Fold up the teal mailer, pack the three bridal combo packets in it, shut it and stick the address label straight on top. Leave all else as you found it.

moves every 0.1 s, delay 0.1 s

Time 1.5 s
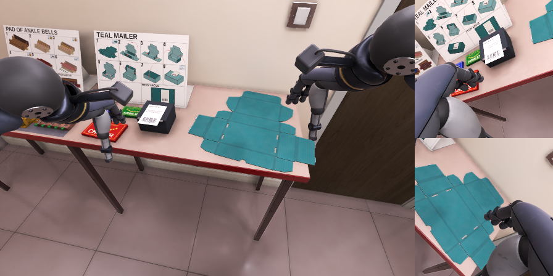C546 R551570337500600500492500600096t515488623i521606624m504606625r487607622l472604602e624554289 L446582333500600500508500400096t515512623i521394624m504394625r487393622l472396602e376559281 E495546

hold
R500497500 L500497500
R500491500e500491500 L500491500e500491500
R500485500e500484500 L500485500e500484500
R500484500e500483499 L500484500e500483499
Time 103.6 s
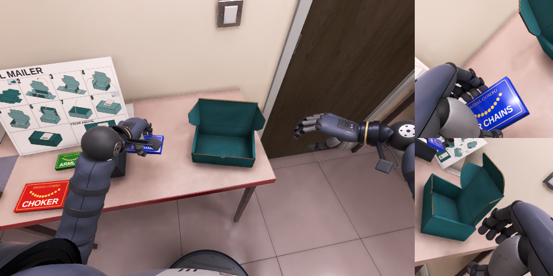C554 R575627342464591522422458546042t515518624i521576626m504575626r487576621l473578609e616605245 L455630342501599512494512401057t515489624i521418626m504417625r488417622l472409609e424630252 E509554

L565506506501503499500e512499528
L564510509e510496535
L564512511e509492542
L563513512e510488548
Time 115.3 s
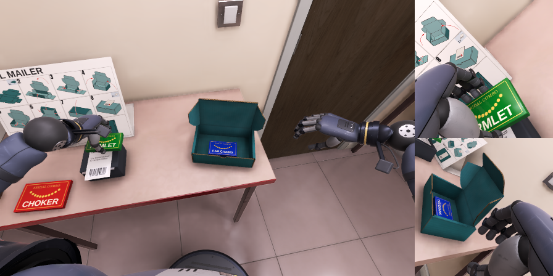C554 R575627341464591522422458546042t515518624i521576626m504575625r487576621l473578609e616605245 L422630344499600507506507400057t515490624i521419626m504418625r488419621l472410609e372589253 E509554

L565500499502506500500
L565500499503506500500
L565501499503506499500
L565502499502506499500
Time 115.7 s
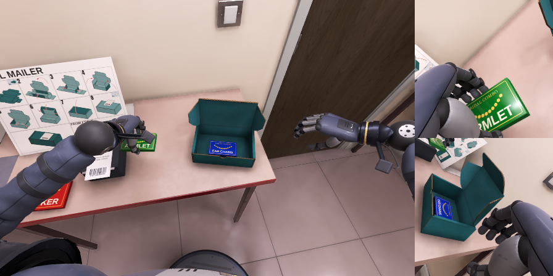C554 R575627341464591522422458546042t515518624i521576626m504575626r487576621l473578609e616605245 L445630344500600510499510400057t515490624i521419626m504418625r488419621l472410609e387606266 E509554

L564505501502506500500
L563507503502504500500
L563510507501502499500
L563511509
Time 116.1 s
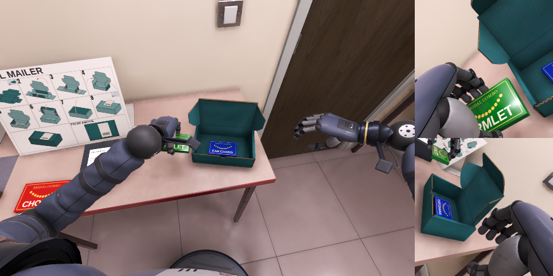C554 R575627341464591522422458546042t515518624i521576626m504575625r487576621l473578609e616605245 L476632345501599513491513401057t515490624i521419626m504418625r488419621l472410609e408619276 E509554

L562512511500501500500
L559512511e551504518
L548510509e540500514
L535507507e529499509
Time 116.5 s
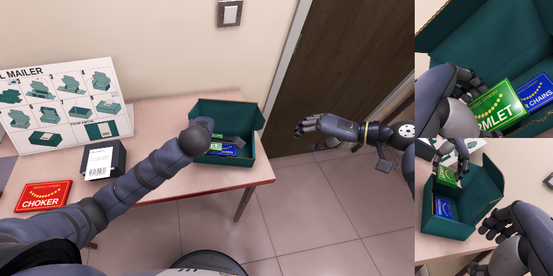C554 R575627341464591522422458546042t515518624i521576626m504575625r487576621l473578609e616605245 L503637349501599513489513401057t515490624i521419626m504418625r488419621l472410609e432623285 E509554

L518503503
hold
L499500500
hold
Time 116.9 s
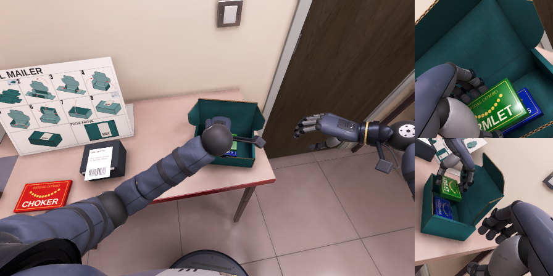C554 R575627341463590522422457546042t515518624i521576626m504575625r487576621l473578609e616605245 L512639351501599513489513401057t515490624i521419626m504418625r488419621l472410609e440623287 E509554

hold
L502503504499500500500
L504507508497500500500
L506512511496500501500
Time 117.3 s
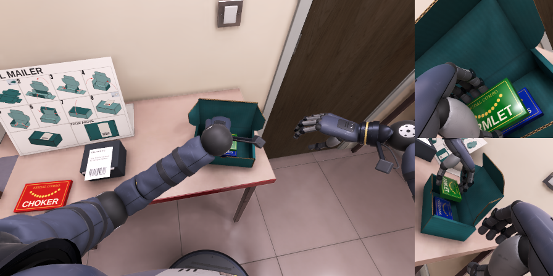C554 R575627342463590522422457546042t515518624i521576626m504575625r487576621l473578609e616605245 L513640352502599513489513401057t515490624i521419626m504418625r488419621l472410609e441623287 E509554

L506516511495500501500
L504519508496500500500
L502521505497500500500
L500523502498500500500
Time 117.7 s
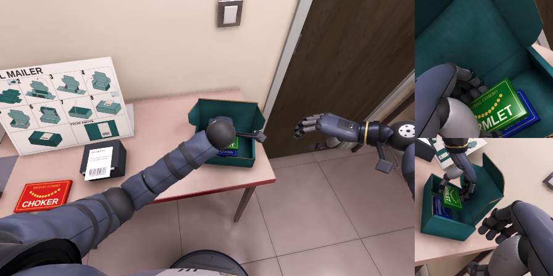C554 R575627341463590522422457546042t515518624i521576626m504575626r487576621l473578609e616605245 L515646356501600507489507401057t515490624i521419626m504418625r488419621l472410609e444622289 E509554

L500522501
L500518501499500500500
L500512501
L500506500
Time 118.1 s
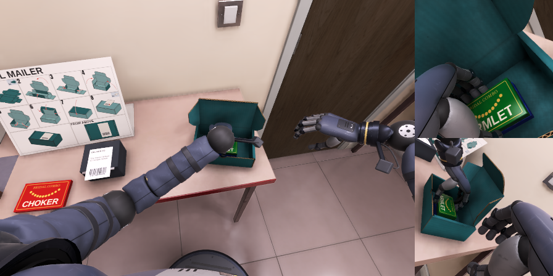C554 R575627341463590522422457546042t515518624i521576626m504575625r487576621l473578609e616605245 L515655357501600504489504401057t515490624i521419626m504418625r488419621l472410609e445623287 E509554

Lt500488499m499503499r501502500
hold
hold
L499502500t500494500i500504500m500502500r500501500
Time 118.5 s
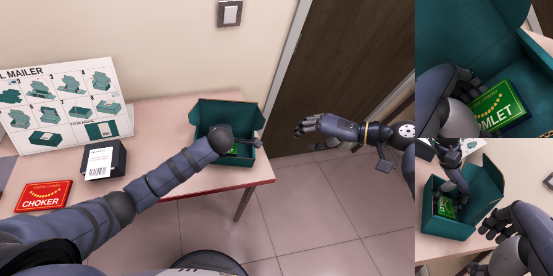C554 R575627342463590522422457546042t515518624i521576626m504575625r487576621l473578609e616605245 L515657357501600504489504401057t515490624i521419626m503418625r488418621l472410609e445623287 E509554

Lt500501500i500501500m501500500r499500500
Lt500502500i500499500m501498500r500499500l500499499
Lt500502500i500497500m500497500r500497500l500497499
Lt500503500i500496500m500496500r500496500l500495498
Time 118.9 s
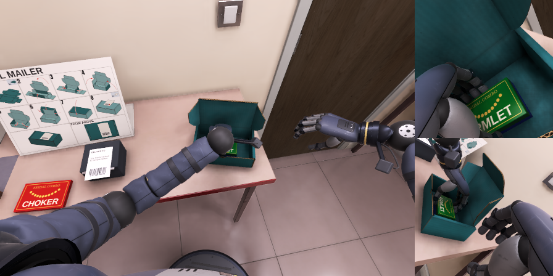C554 R575627342463590522422457546042t515518624i521576626m504575625r487576621l473578609e616605245 L515657357501600504489504401060t515492624i521417626m504417625r488417621l472411609e444623287 E509554

Lt500505500i500494500m500494500r500493500l499494498
Lt500503500m500496500r500495500l500498499
Ll500501500
Ll500503501
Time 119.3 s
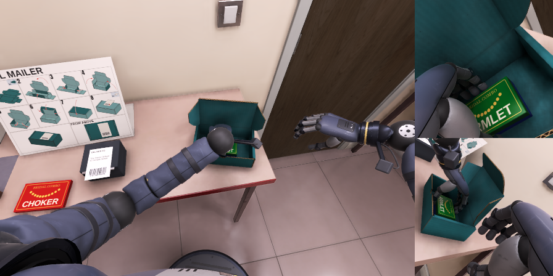C554 R575627342463590522422457546042t515518624i521576626m504575625r487576621l473578609e616605245 L515657357501600504489504401070t515496624i521411626m504411625r488411621l472406608e444623287 E509554

Ll500502501
L500489498501500500500l501502501
L500471496503500500500l501500500e498497505
L499459489505500499500e495498504
L498459479507500499500e493501497
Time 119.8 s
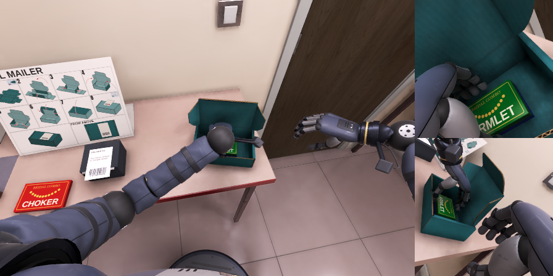C554 R575627341463590522422457546042t515518624i521576626m504575625r487576621l473578609e616605245 L515652356501600506489506401070t515496624i521411626m504411625r488411621l473409609e444623288 E509554

L497470479506500499500
L498486489503500500500l499499500
L500497498
L501500501
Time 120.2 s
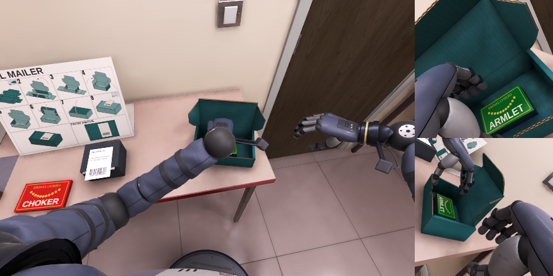C554 R575627342463590522422457546042t515518624i521576626m504575625r487576621l473578609e616605246 L514639350502599514489514402070t515496624i521411626m504411625r488411621l473409609e442623287 E509554

L500500500500500500500
hold
hold
L500500500
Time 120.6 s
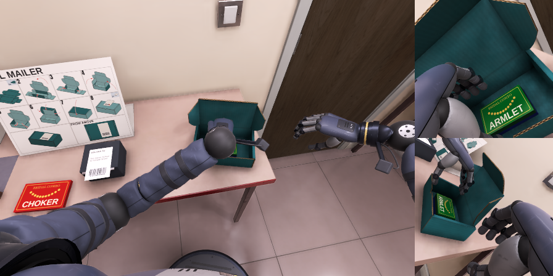C554 R575627341463590522422457546042t515518624i521576626m504575625r487576621l473578609e616605245 L514639349502599514489514402070t515496624i521411626m504411625r488411621l472408608e442623286 E509554

L498500500t500504500i500496500m500495500r500495500l500497499
L484497497t500512500i500487500m500487500r500489500l500491496
L467494492t500515499i500484499m500484500r500486500l500489495
L450491487
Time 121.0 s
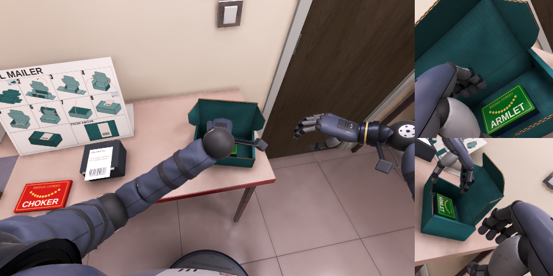C554 R575627341463590522422457546042t515518624i521576626m504575625r487576621l473578609e615605245 L511639349502599514489514402081t515501624i521405626m504405626r488405622l472405607e439624286 E509554

L439489485r500493500l500495497e446496484
L435488484e440491481
L435488485e439486478
L435489487499499500500e440480475
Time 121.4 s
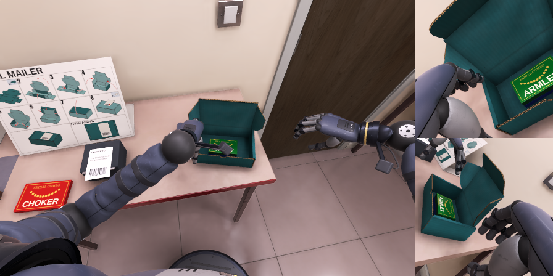C554 R575627342463590522422457546042t515518624i521576626m504575625r487576621l473578609e616605245 L488634343502599514489514402096t515512623i521396625m504394625r488393622l472398603e418622279 E509554

L434491490498497500500e440472474
L433494493498497500500
L432498495498497501500
L432500494497496501500
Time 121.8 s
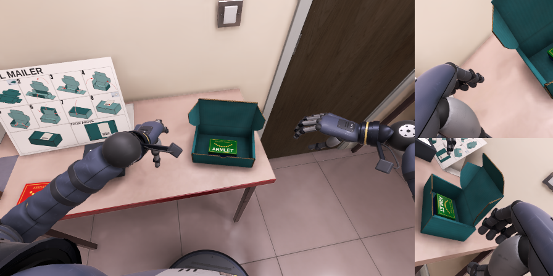C554 R575627342463590522422457546042t515518624i521576626m504575625r487576621l473578609e616605245 L460631339502599512492512401096t515512623i521396625m504394625r488393622l473398603e392611267 E509554

L434500492497496500500
L445499488498497500500e458434470
L457499486499498501500e475454469
L462500485499498501500e495487458
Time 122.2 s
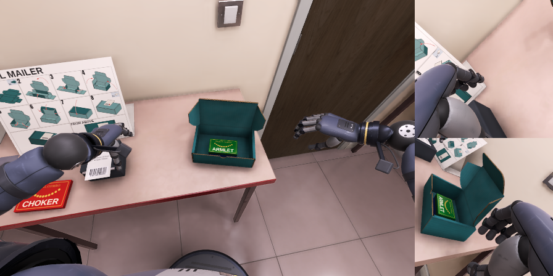C554 R575627342463590522422457546042t515518624i521576626m504575625r487576621l473578609e616605245 L433630335501600509497509400096t515512623i521396625m504394625r488393622l473398603e371586252 E509554

L454500480498497500500e510510439
L443500474497496500500e516509431
L436500472498496501500e522509435
L434500475498496502500e529517447
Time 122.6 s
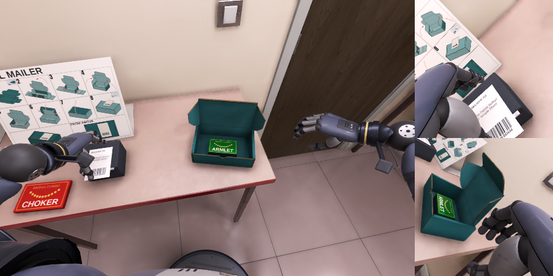C554 R575627341463590522422457546042t515518624i521576626m504575625r487576621l473578609e616605245 L414630326502600506500506400096t515512623i521396625m504394625r488393622l473398603e372584229 E509554

L434503479498496501500e533527463
L436508483497497500500e525521478
L439518484497497501500e518516489
L443528486498497501500e513514495
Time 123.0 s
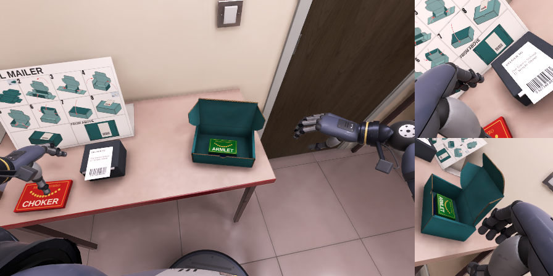C554 R575627342463590522422457546042t515518624i521576626m504575625r487576621l473578609e616605245 L386632317501600503506503400096t515512623i521396625m504394625r488393622l473398603e384593212 E509554

L454531488498498501500e508510499
L467525491499499501500
L482514496499499501500
L494505499
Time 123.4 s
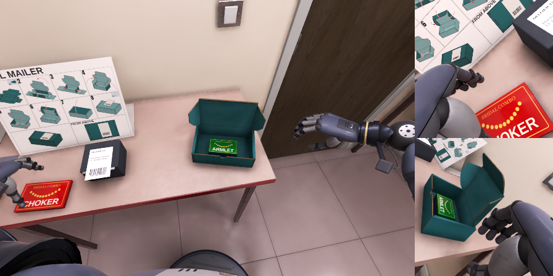C554 R575627342464591522422457546042t515518624i521576626m504575625r487576621l473578609e616605245 L366643311501600500509500400096t515512623i521396625m504394625r488393622l473398603e388596211 E509554

hold
hold
L501506499
L501513499
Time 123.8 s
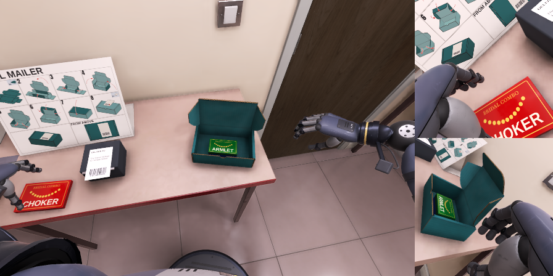C554 R575627341463590522422457546042t515518624i521576626m504575625r487576621l473578609e616605245 L364644311500600500510500400096t515512623i521396625m504394625r488393622l473398603e387596211 E509554

L501519500
L502523499500499500500
L502525499
L501524499
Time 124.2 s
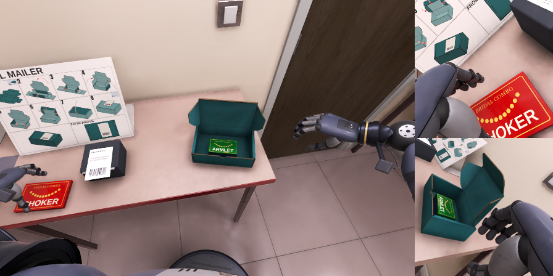C554 R575627341463591522422457546042t515518624i521576626m504575625r487576621l473578609e616605245 L365652311500600500510500401096t515512623i521396625m504394625r488393622l473398603e389599211 E509554

L500519500
L500514500
L500507500
hold
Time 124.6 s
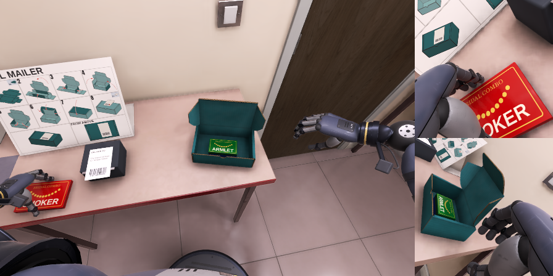C554 R575627342463590522422457546042t515518624i521576626m504575625r487576621l473578609e616605245 L365660311500600500511500401096t515512623i521396625m504394625r488393622l473398603e391602212 E509554

L500500500
hold
Lt500497501i500504501m500504500r500504500l500504502
L500500500t500496501i500505501m500505500r500505500l500505503
Lt500496501i500501500m500505500r500505500l500505502
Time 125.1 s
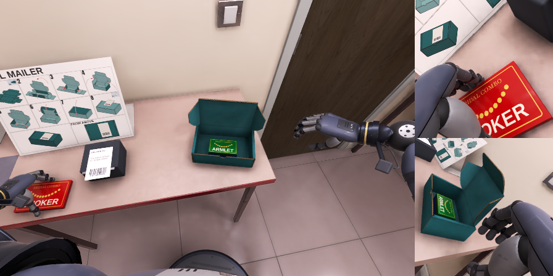C554 R575627341463590522422457546042t515518624i521576626m504575625r487576621l473578609e616605245 L365661311500600500511500401096t515511624i521399626m504396625r488396622l473401605e391602212 E509554

Lt500498501i500495499m500505500r500505500l499504502
Lm500505500r500505500l500502501
Lm500505500r500505500l500506502
Lt500495501i500501500m500501500r500502500l500498499
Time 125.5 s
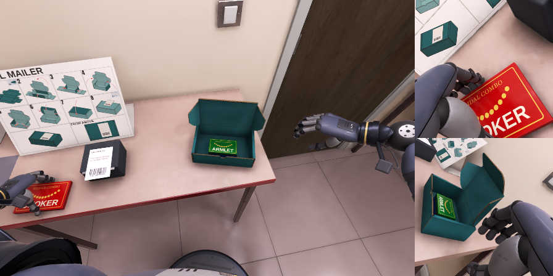C554 R575627342463590522422457546042t515518624i521576626m504575625r487576621l473578609e616605245 L365661311500600500511500401095t515510624i521397625m504401625r488402622l472406607e391602212 E509554

Lt500490502i500504501
Lt500485503i500505502m500501500r500501500
Li500504501m500504500
Lt499488502i500505501m500507500r500503501l500501500
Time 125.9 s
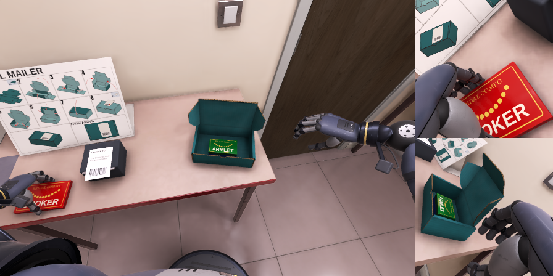C554 R575627342463590522422457546042t515518624i521576626m504575625r487576621l473578609e616605245 L365661311500600500511500401091t516506625i521399626m504400625r488401621l472403606e391602212 E509554

Lt498489501r500504501
hold
Lr500503500
Li500503501m501506501
L500499500
L500493500
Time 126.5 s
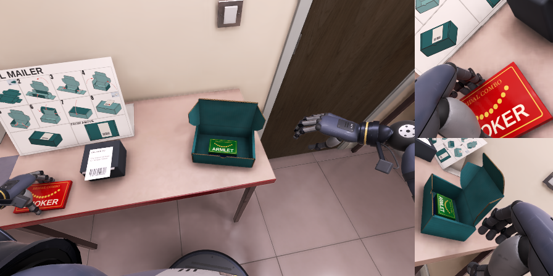C554 R575627342463590522422457546042t515518624i521576626m504575625r487576621l473578609e616605245 L365661311500600500511500401090t515506624i521401626m504401625r487402621l472405606e391602212 E509554

L500483500
L501462500
L504445501
L517441504501501500500
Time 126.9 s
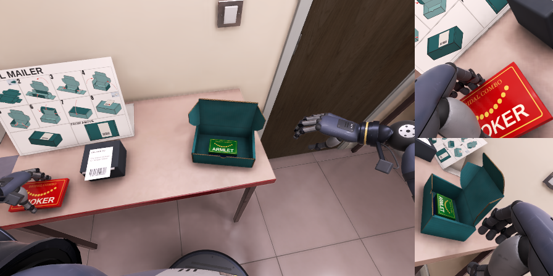C554 R575627341463591522422458546042t515518624i521576626m504575625r487576621l473578609e616605245 L365653311500600500511500401090t515506624i521400626m504401626r487402621l472405606e390599211 E509554

L531449508501502500500
L546465512501503500500
L556481515502503499500
L561493517502503499500t498489502r501504501
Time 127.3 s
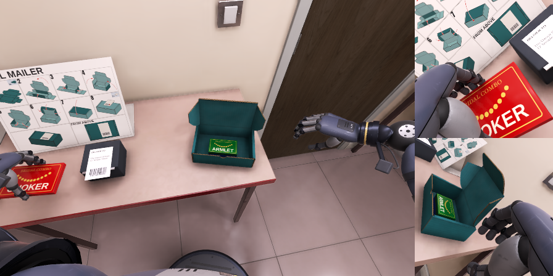C554 R575627342463590522422457546042t515518624i521576626m504575625r487576621l473578609e616605245 L377632314499600502508502400090t515506624i521400626m504401626r487402621l472405606e387596211 E509554

L562498518502504500500
L561499521502504500500
L560499524503504499500t499488502m500505500r500502500
L559500528503503499500
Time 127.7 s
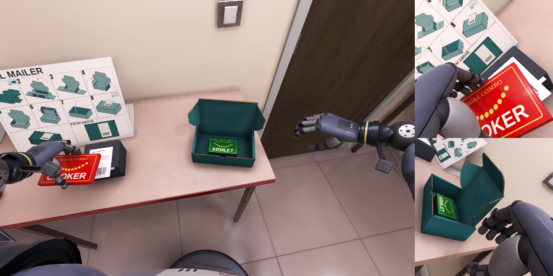C554 R575627342463591522422457546042t515518624i521576626m504575625r487576621l473578609e616605245 L403630322500600504503504400090t514507624i521401626m504402626r488402622l472405606e387601219 E509554

L558500530502503500500
L558499528502504500500
L560500524502504499500
L562500516503504499500
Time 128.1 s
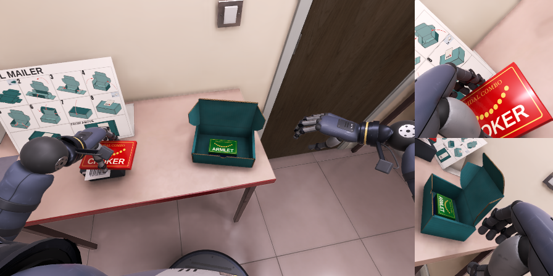C554 R575627341464591522422458546042t515518624i521576626m504575625r487576621l473578609e616605245 L428630334500600508498508400090t514506624i521401626m504401626r488402621l472405606e389610240 E509554

L564500509503504500500
L565500504502504500500
L566502503502503499500
L565505503502503499500
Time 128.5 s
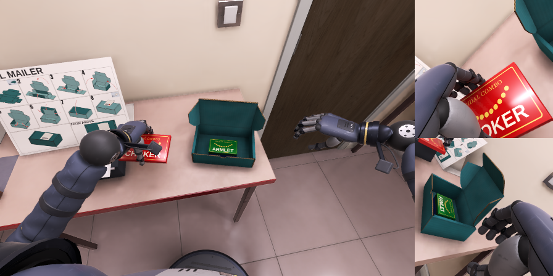C554 R575627341464591522422458546042t515518624i521576626m504575625r487576621l473578609e616605245 L455630339500599511493511401090t514506624i521401626m504401626r488402621l472405606e403621257 E509554

L564507505502503500500
L563509507
L563511510
L563512511500501499500e536499532
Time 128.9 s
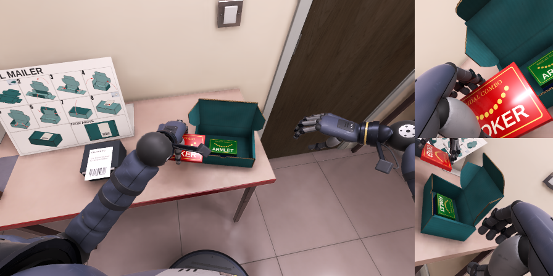C554 R575627341464591522422458546042t515518624i521576626m504575625r487576621l473578609e616605245 L482633342501599514490514401090t514506624i521401626m504401626r488402621l472405606e424628266 E509554

L561512511t500488502i499502501r500504501e522489544
L548510510e517487539
L534507508e518492522
L518503503
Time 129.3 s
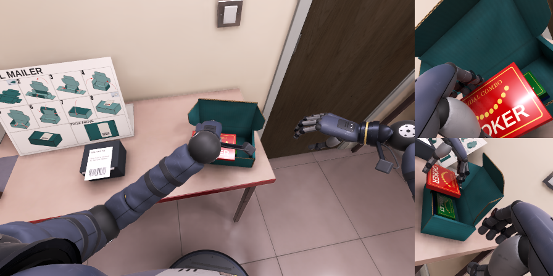C554 R575627341463591522422457546042t515518624i521576626m504575625r487576621l473578609e616605245 L505638346501599514489514402091t514506624i521400626m504401626r488402622l472405606e437625281 E509554

Lr501502500
L499500499
hold
hold
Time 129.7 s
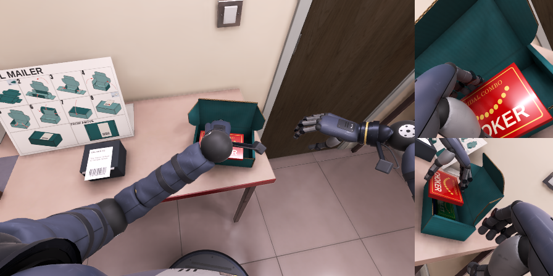C554 R575627342463590522422457546042t515518624i521576626m504575625r487576621l473578609e616605245 L512639347501599514489514402090t515506624i521401626m504401626r488402622l472405606e440625283 E509554

hold
L502499506501500500500
L505499512503500500500
L507499519504500500500
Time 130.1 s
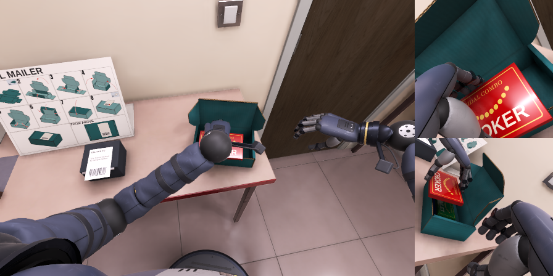C554 R575627342463590522422457546042t515518624i521576626m504575625r487576621l473578609e616605245 L512639348502599514489514402090t515506624i521401626m504401626r488402622l472405606e441625283 E509554

L507500521504500499500
L505508517504500499500
L503518510
L502524504499500500500
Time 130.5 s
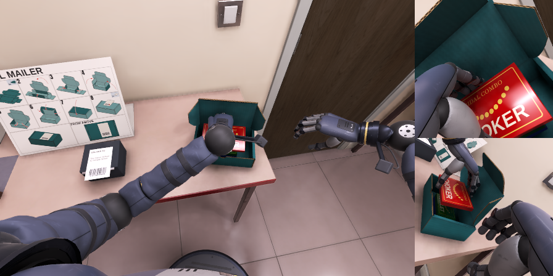C554 R575627341463590522422457546042t515518624i521576626m504575625r487576621l473578609e616605245 L515640356502598520489520403090t515506624i521401626m504401626r488402622l472405606e443623286 E509554

L501524501497500500500
L500520500496500500500e499500500
L500515500496500501500t499489502i501502501r500503501
L500507501497500500500
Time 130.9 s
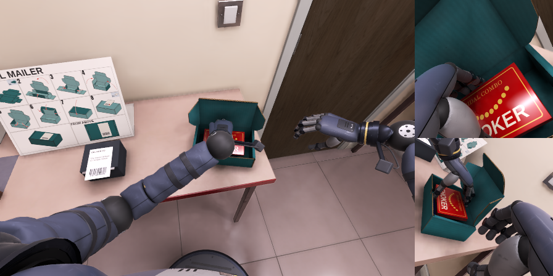C554 R575627342463590522422457546042t515518624i521576626m504575625r487576621l473578609e616605245 L515650357502599516489516402090t515506624i521401626m504401626r488402622l472405606e443624285 E509554

L500502500
L499501500500500500500
Lr500502500
Lt499492501i500502500m500504500r500501500l500501501
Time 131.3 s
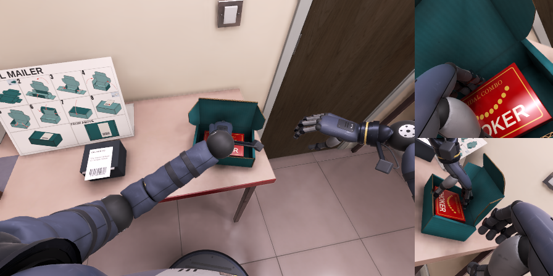C554 R575627342463590522422457546042t515518624i521576626m504575625r487576621l473578609e616605245 L515652357502599514489514402090t515506624i521400626m504401626r488402622l472405606e443624285 E509554

Lt500497501i500501500m500501500l500500501
Lt500501500i500499500m500499500r500499500l500499500
Lt500502500i500498500m500498500r500498500l500498499
Lt500502500i500498500m500497500r500497500l500497498
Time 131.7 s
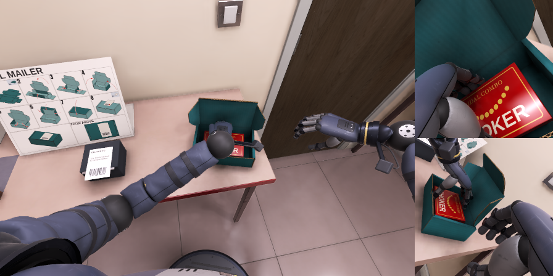C554 R575627342463590522422457546042t515518624i521576626m504575625r487576621l473578609e616605245 L515652357502599514489514402094t515509624i521399626m504401626r488401622l472405607e443624285 E509554

hold
Li500501500
Li500501500m500498500
L500497500
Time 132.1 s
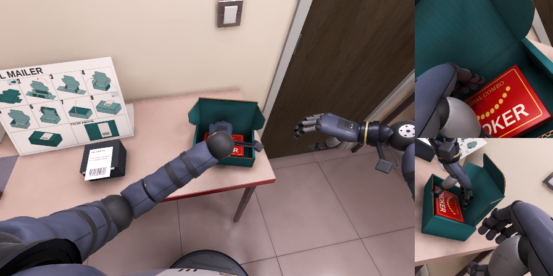C554 R575627342463590522422457546042t515518624i521576626m504575625r487576621l473578609e616605245 L515652357502599514489514402095t515509624i522399626m504400626r488399622l473405607e443624285 E509554

L500480499503500500500m500497500
L500463497506500499500
L498461484505500499500
L497470473i500499500m500499499r500498500l499495498
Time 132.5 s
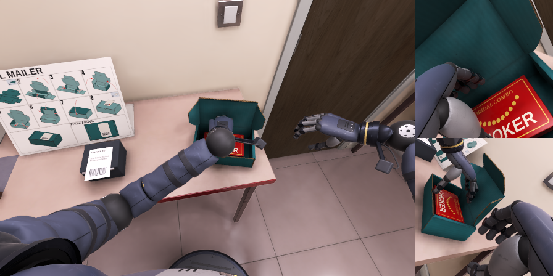C554 R575627341463590522422457546042t515518624i521576626m504575625r487576621l473578609e616605245 L515642356503598520490520403096t515510624i522399626m504397626r488399622l473405607e443624286 E509554

L498484478501500500500i500498500r500497500l499491495
L499494492i500498500
Li500499500
Li499499500l499497498
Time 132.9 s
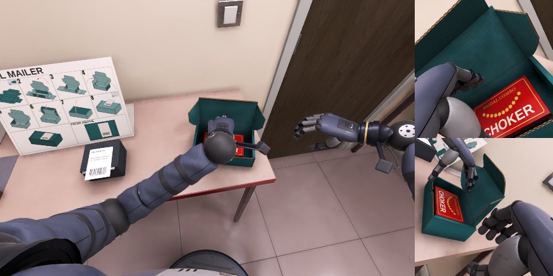C554 R575627342463590522422457546042t515518624i521576626m504575625r487576621l473578609e616605246 L514636349503598521490521403096t515510624i522397625m504396625r488396622l473400604e442625283 E509554

hold
hold
Rt500495500i500504500m500505500r500505500l500505500 L487498490498500501500t500490500i500507500m500509500r500508500l500508504e489500499
L473495483495502501500t500486500i500513500m500513500r500511500l500512505
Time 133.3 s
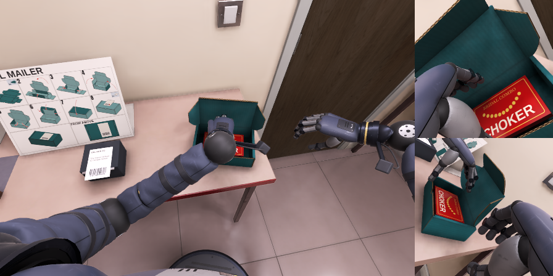C554 R575627342463590522422457546043t515518624i521576626m504575626r487576621l473578609e616605245 L514636349503598521490521403096t515509624i521397625m504397625r488396622l472400605e442625283 E509554

Rt500496500 L460493483492511500500t500487500i500512500m500513500r500511500l500512504
R498499502499500500500 L454492488490521498500t500488500i500511500m500512500r500511500l500506501
R492497511496502502500 L455492496490527497500t500498500i500501500m500504500l500500499
R486495521492504505500 L461492502491529497500t501489500i500505500m500502500r500507500l499499499
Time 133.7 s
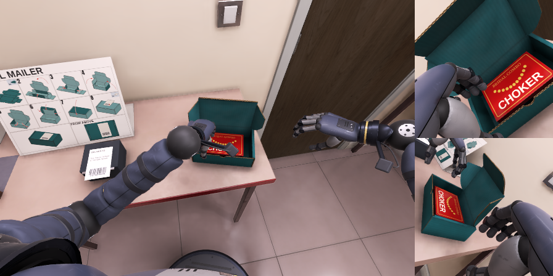C554 R575627342463591521422457546051t515513624i521580626m504580626r487581621l473583609e616605246 L500634343505599510475511404067t515494624i521412625m504412625r488409622l473416611e425623282 E509554

R484494527489506507500 L464492507492530496500t500497500m500503500r500502500l499496498
R484494527489506507500 L465492511493530495500t500496500i500505500m500505500r500505500l499497498
R483494526490505506500 L464490519495529491500t500499500i500504500m500505500l499497498
R482494525492504505500 L464487529498527486500t500490499i500505500m500502500l499500498
